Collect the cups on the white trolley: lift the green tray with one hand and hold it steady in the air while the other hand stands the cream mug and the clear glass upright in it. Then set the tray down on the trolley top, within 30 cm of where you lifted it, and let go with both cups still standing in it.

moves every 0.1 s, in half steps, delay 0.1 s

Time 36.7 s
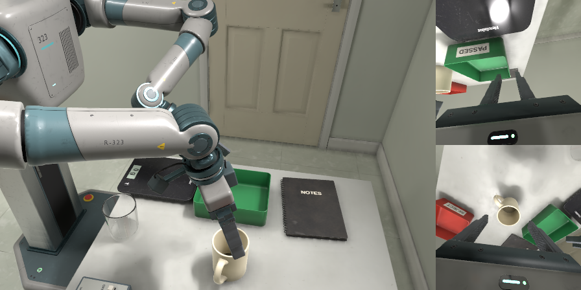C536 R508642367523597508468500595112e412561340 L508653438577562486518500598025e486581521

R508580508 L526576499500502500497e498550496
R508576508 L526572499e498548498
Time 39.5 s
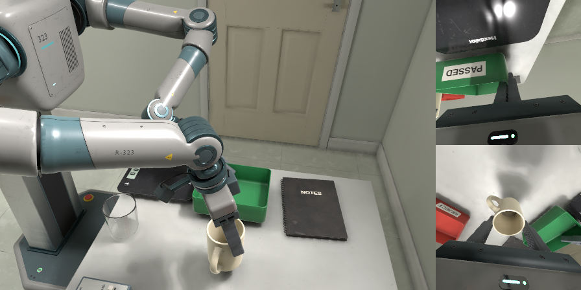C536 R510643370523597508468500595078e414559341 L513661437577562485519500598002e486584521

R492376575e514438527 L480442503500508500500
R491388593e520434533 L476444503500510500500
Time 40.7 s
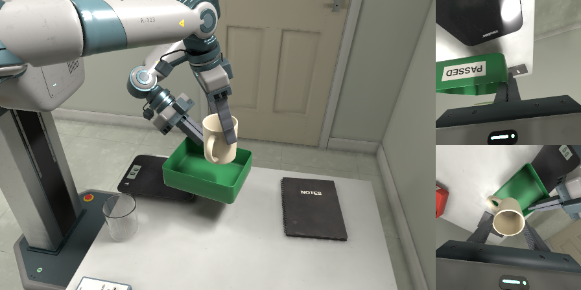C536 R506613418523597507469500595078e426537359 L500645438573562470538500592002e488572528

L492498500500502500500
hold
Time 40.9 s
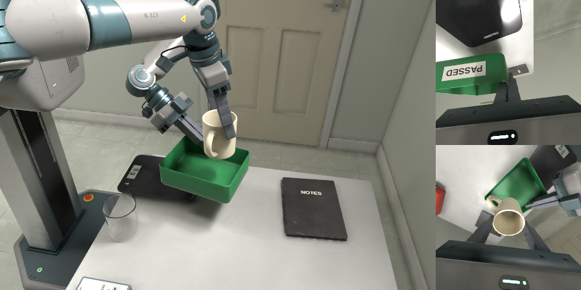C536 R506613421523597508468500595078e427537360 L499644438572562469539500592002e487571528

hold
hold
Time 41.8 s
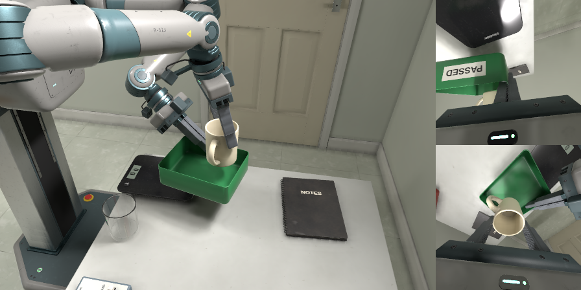C536 R508624422523597508468500595078e431542360 L499645438572562469540500592002e487572528

R496552502 L498496502
R496534502
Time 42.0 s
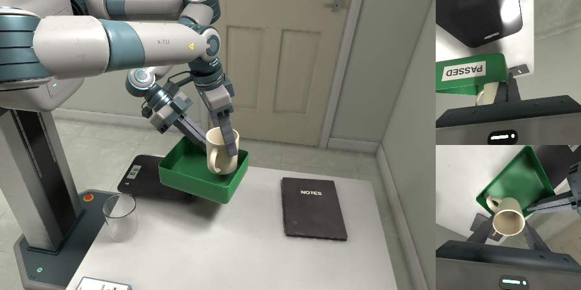C536 R508630422523597508468500595078e432544360 L499645438572562469540500592002e487571528

R498524502
R498512502
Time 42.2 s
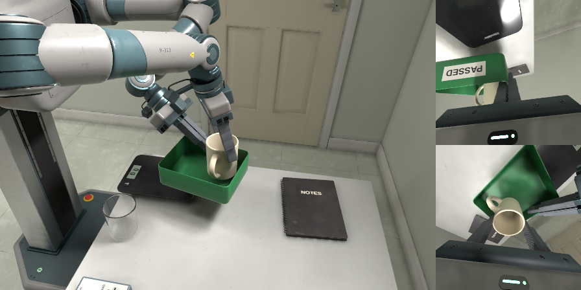C536 R508633422523597508468500595078e433546360 L499645438572562469540500592002e487571528

R498504502
hold
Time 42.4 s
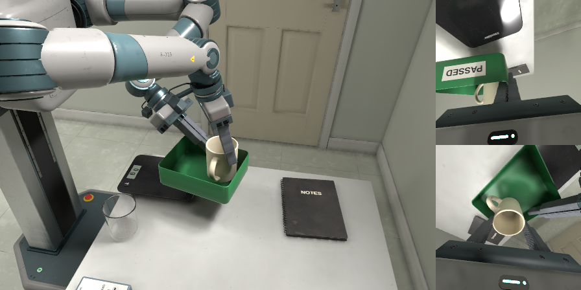C536 R508634422523597508468500595078e433546360 L499645438572562469540500592002e487571528

hold
hold
R498498502500500500518
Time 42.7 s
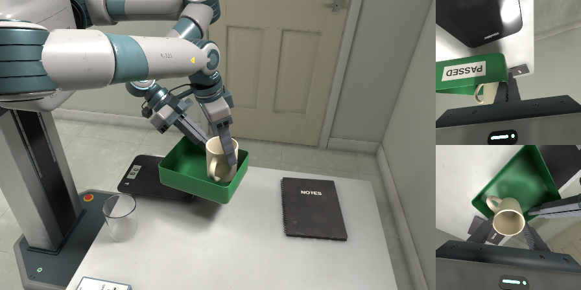C536 R508634422523597508468500595078e433546360 L499645438572562469540500592002e488571528

hold
hold
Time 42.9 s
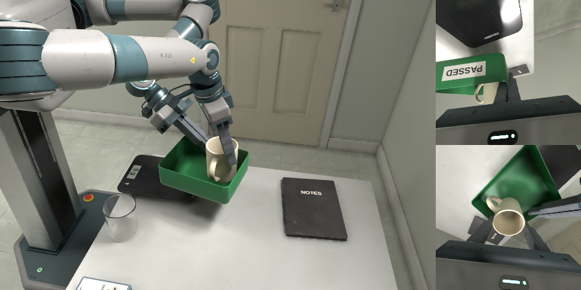C536 R508634422523597508468500595096e433546360 L499645438572562469540500592003e487571528

hold
R496496502
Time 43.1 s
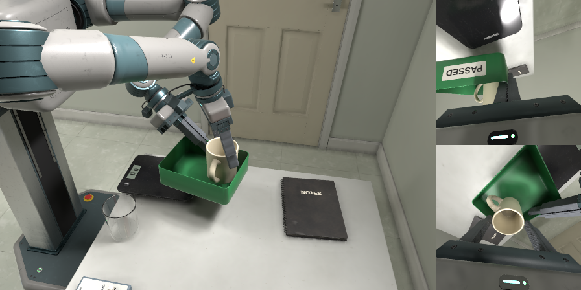C536 R508634422523597508468500595096e433546360 L499645438572563469540499592003e487571528

R494482500
R486462497498502502500
R465436484496504506503
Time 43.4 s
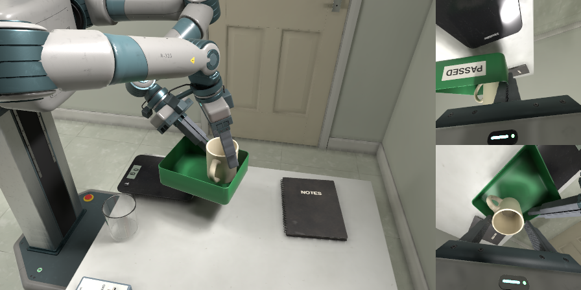C536 R508633422523597508468500595096e432545359 L499645438572563469540499592003e487571528

R438422469495506514505e461456486
R405430451493510522500
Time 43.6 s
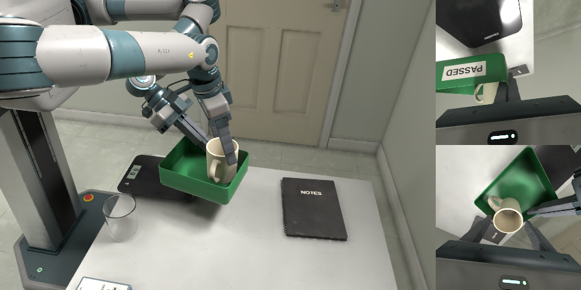C536 R505628421522597507470500595101e429542358 L499645438572563469540499592003e487571528

R380454439492514531504
R366486429490516537500
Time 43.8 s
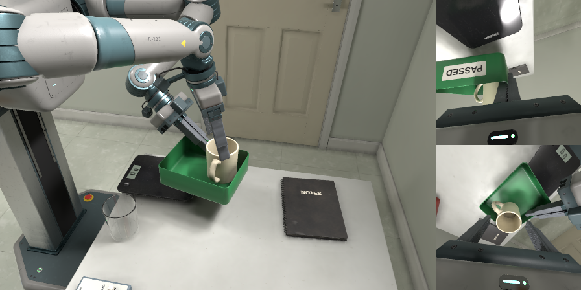C536 R498623417516599505472500596105e425539356 L499645438572562469540499592003e487571528

R360510428490518539503e452500465
R360530430490520541500e456510464
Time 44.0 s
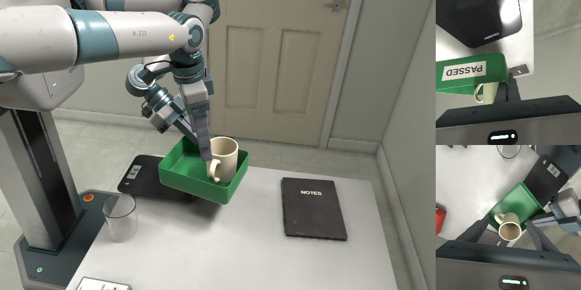C536 R488622411507600502476500597108e420539352 L499645438572562469540499592003e487571528

R360542432490520543503e460518464
R360554436492520542500
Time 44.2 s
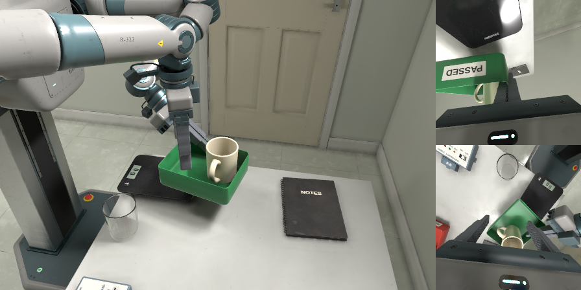C536 R477624405497600500482500598111e416540349 L499645438572563469540499592003e487571528

R364562439494518544503e471560456
R371568449494518542500e478570457
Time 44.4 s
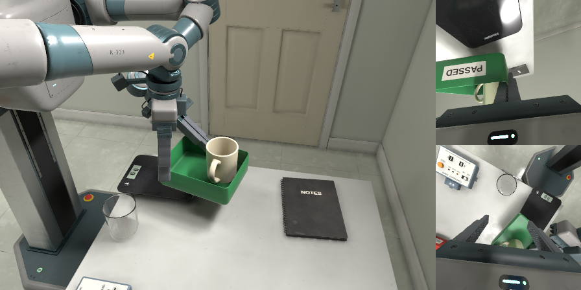C536 R466628400486599498487500599114e413543346 L499645438572563469540499592003e487571528

R386570458496516540500
R410558473496514530500e493562474
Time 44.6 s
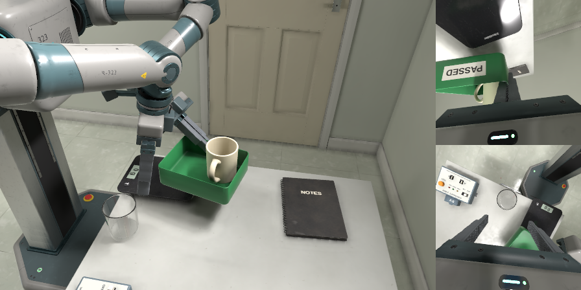C536 R456634396474597498492500600114e411549342 L499645438572562469540499592003e487571528

R437544485497510522500e499554482
R464526496e501542488
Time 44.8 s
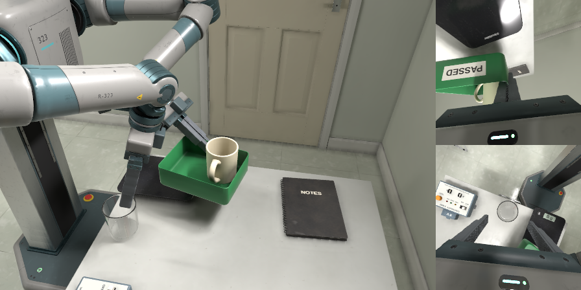C536 R449639394466594499496500600114e410553341 L499645438572563469540499592003e488571528

Re504524496
hold
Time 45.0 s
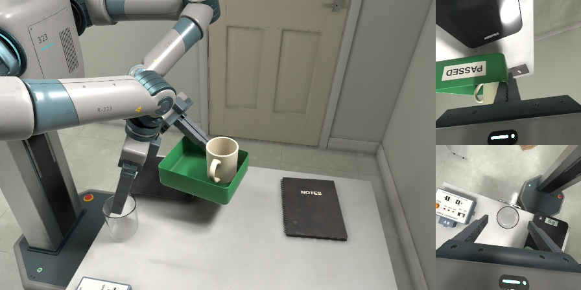C536 R447641393463593499497500600114e410556340 L499645438572562469540499592003e488571528

R496498502500500502500
hold
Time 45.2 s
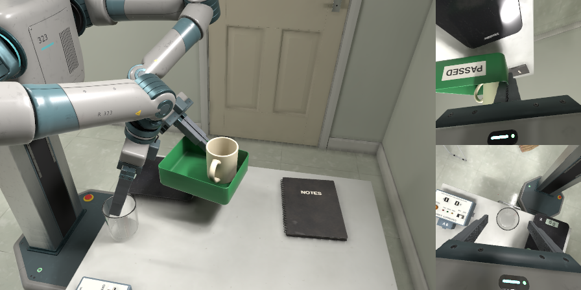C536 R446642393463593499498500600114e410556340 L499645438572563469540499592003e488571528

hold
hold
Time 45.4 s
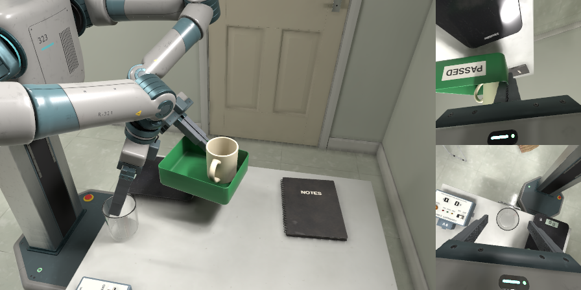C536 R446642393462592499498500600114e410556340 L499645438572563469540499592003e488571528

R494514502
R490534503500500500494
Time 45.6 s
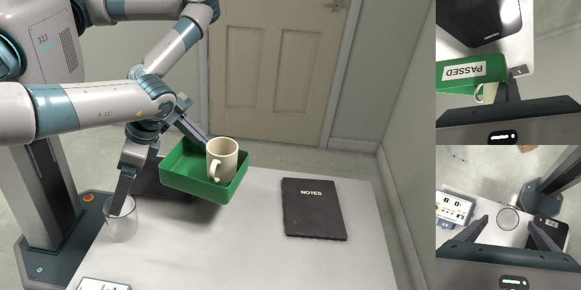C536 R446642393462592499497500600114e410556340 L499645438572563469540499592003e488571528

R482562501
R478578501
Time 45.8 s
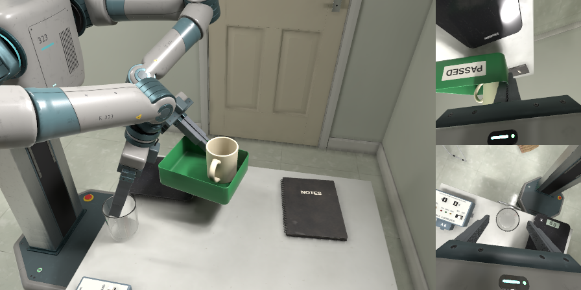C536 R445646393462592499497500600108e411558339 L499645438572563469540499592003e488571528

R480574501
R482558501
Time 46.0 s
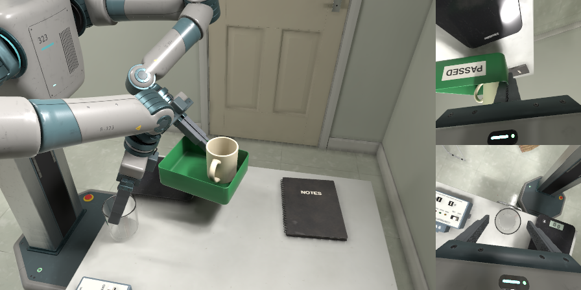C536 R443653393461592499498500600108e411562339 L499645438572563469540499592003e488571528

R488534503
hold
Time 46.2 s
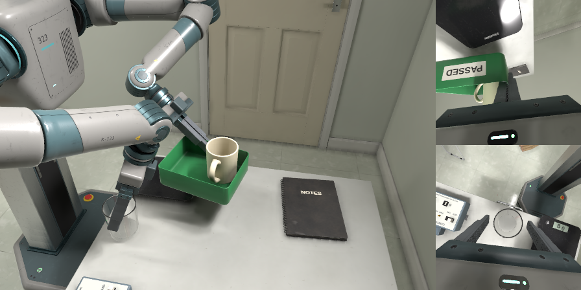C536 R442656393462592499497500600108e411564338 L499645438572563469540499592003e488571528

hold
R498498502500500498460
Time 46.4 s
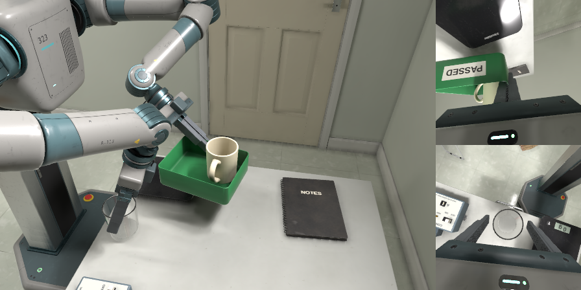C536 R442657393462592499497500600108e411564338 L499645438572563469540499592003e488571528

R500498502500500498460
R500498502500500500460
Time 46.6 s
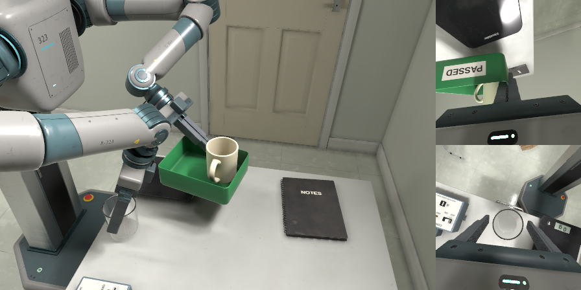C536 R442657393462593499497500600079e411564338 L499645438572563469540499592003e488571528

R498498502500500500460e506496504
R498498502500500500490
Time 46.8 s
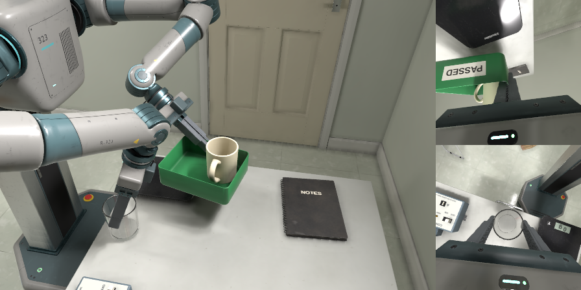C536 R442657393462592499497500600077e411564338 L499645438572562469540499592003e488571528

R498498502500500500490
R498498502498500500490
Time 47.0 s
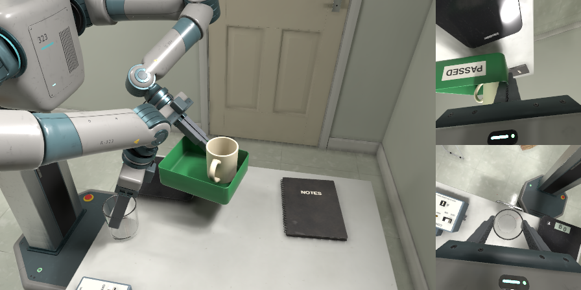C536 R442657393462593499497500600078e411564338 L499645438572562469540499592003e488571528

hold
hold
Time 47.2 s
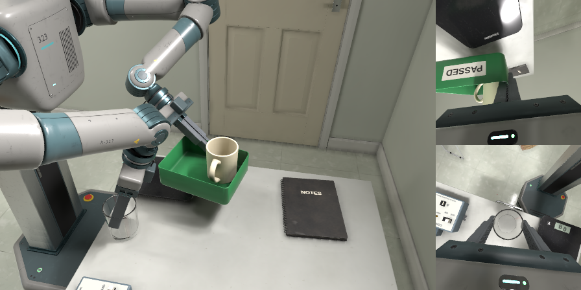C536 R442657393462592499497500600078e411563339 L499645438572562469540499592003e488571528

hold
R498498502
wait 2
R498482502
R500464502
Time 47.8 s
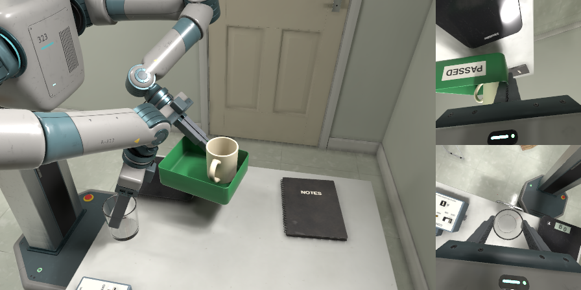C536 R442657393462592499497500600078e411563339 L499645438572563469540499592003e488571528

R502428506
R507396510
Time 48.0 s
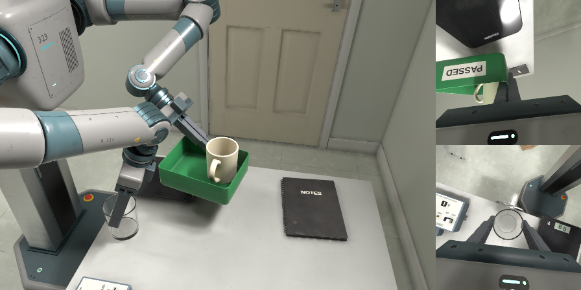C536 R442655393462592499497500600078e411562339 L499645438572563469540499592003e488571528

R515372515e493442510
R521364521e503436520
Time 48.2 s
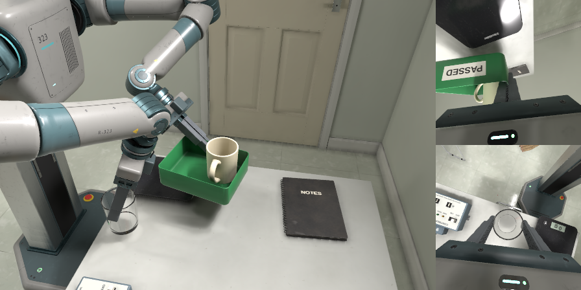C536 R443647394462593499498500600078e409558339 L499645438572562469540499592003e488571528

R534364528500500500500e514434527
R542368534e526434537
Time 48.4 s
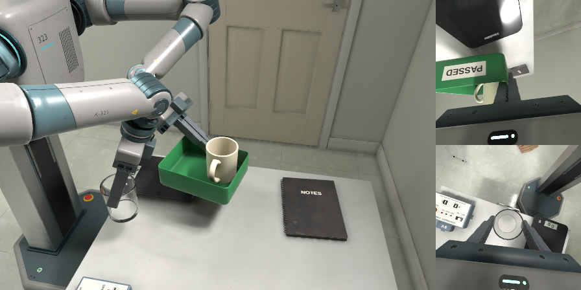C536 R445636395462593499498500600078e410552341 L499645438572563469540499592003e488571528

R554374541e539434546
R563382549e551436557
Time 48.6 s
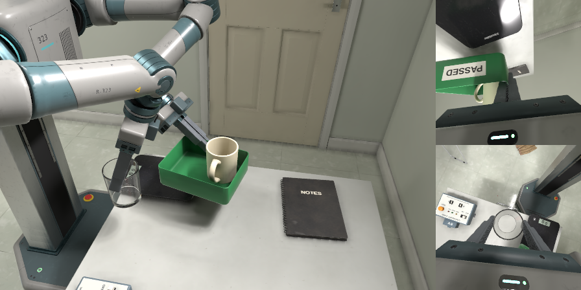C536 R449626397462593499498500600078e412547344 L499645438572563469540499592003e488571528

R575392556e562442567
R586404561e572448576
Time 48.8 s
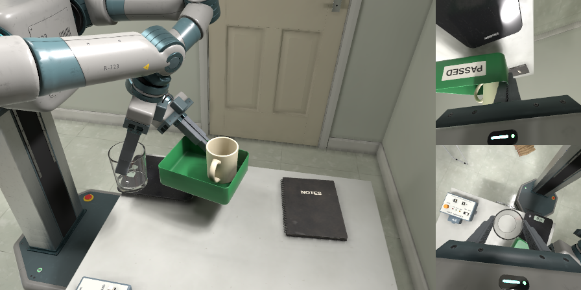C536 R454617401462592499498500600078e416542349 L499645438572562469540499592003e487571528

R594420569e581458584
R600432571e585466589
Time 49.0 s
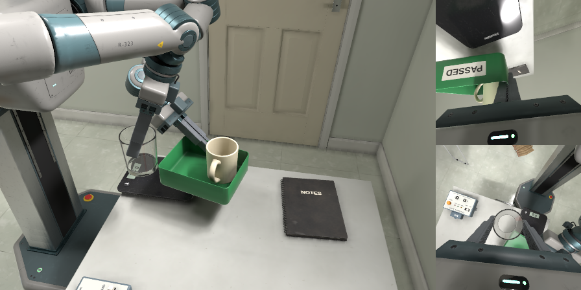C536 R461609405462592499498500600078e422538355 L499645438572563469540499592003e487571528

R598452573e585478591
R592468567e581490588
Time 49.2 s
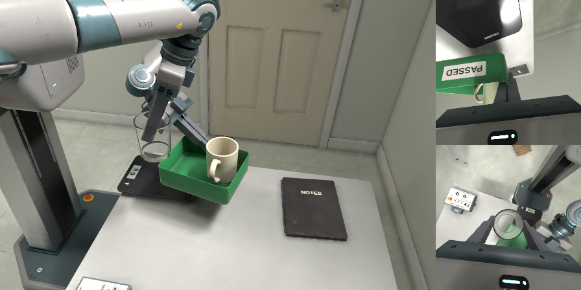C536 R469604411462592499498500600078e429536362 L499645438572563469540499592003e487571528

R571488554e564500569
R548500535e545508546
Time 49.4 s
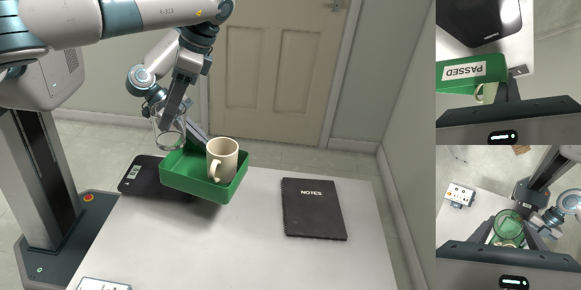C536 R477602416462592499498500600078e435535368 L499645438572563469540499592003e487571528

R523504519e525508525
Re513506511
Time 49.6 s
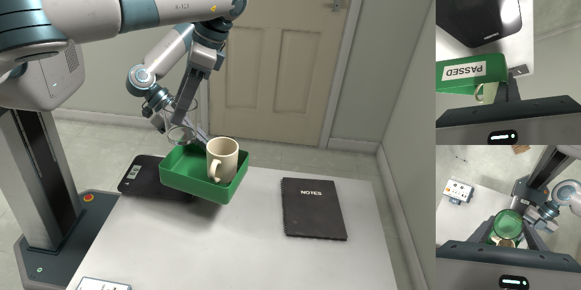C536 R481602419462592499498500600078e437535370 L499645438572563469540499592003e487571528

hold
hold
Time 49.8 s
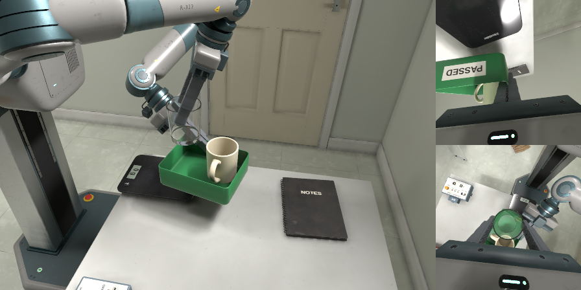C536 R481603419462593499498500600078e437535371 L499645438572563469540499592003e487571528

hold
R498510504
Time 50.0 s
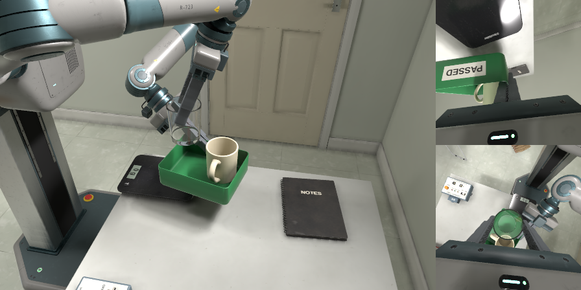C536 R481603419462593499498500600078e437535371 L499645438572562469540499592003e487571528

R496526504
R496552504
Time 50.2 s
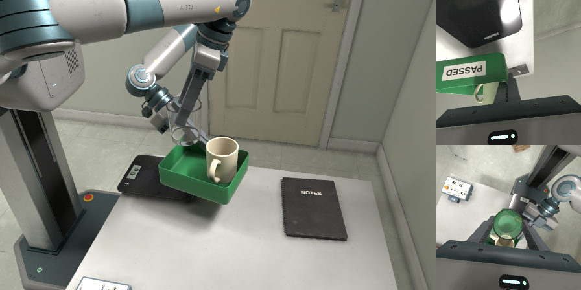C536 R481604419462593499498500600078e437536371 L499645438572563469540499592003e487571528

R496572504
R496584504e518542495
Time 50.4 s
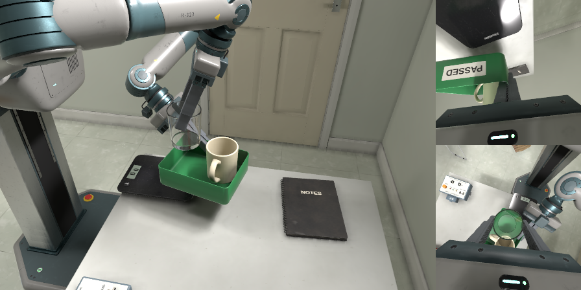C536 R481610420462593499498500600078e438539370 L499645438572563469540499592003e487571528

R496590504e520546495
R496590504e518542497
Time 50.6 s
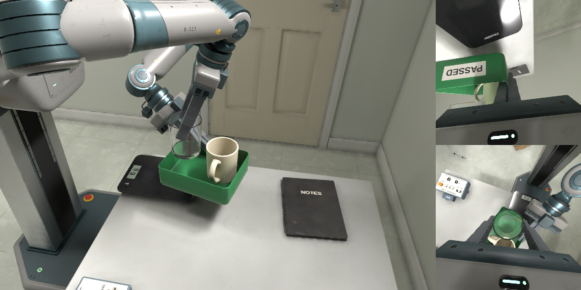C536 R481617420462592499498500600078e440542369 L499645438572563469540499592003e487571528

R498588504
R498574502
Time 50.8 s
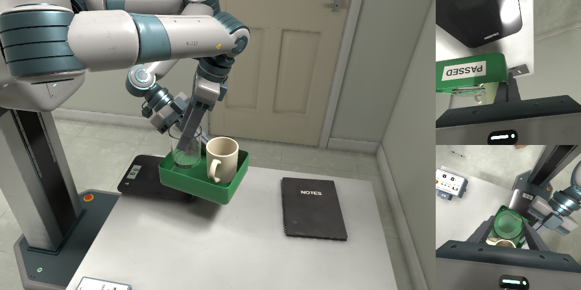C536 R481624420462592499498500600078e441545369 L499645438572563469540499592003e487571528

R498560502
R498540502
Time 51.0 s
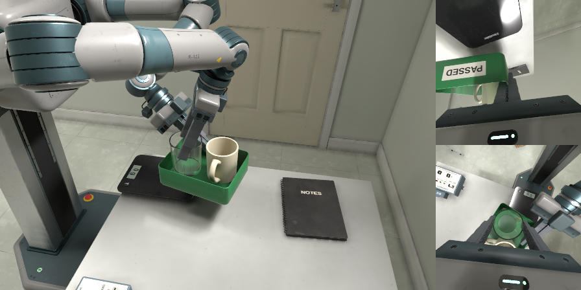C536 R481630420462592499498500600078e442548368 L499645438572563469540499592003e487571528

R498528502
R498514502
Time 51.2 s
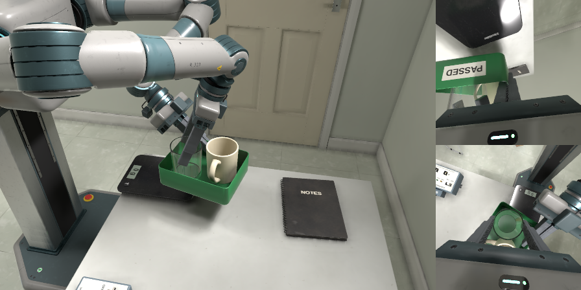C536 R481633420462593499498500600078e442550368 L499645438572563469540499592003e487571528

hold
hold
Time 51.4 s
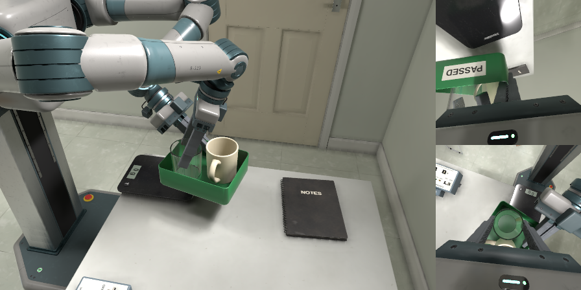C536 R481634420462593499498500600078e442551368 L499645438572562470540499592003e487571528

hold
R496500502500500500518
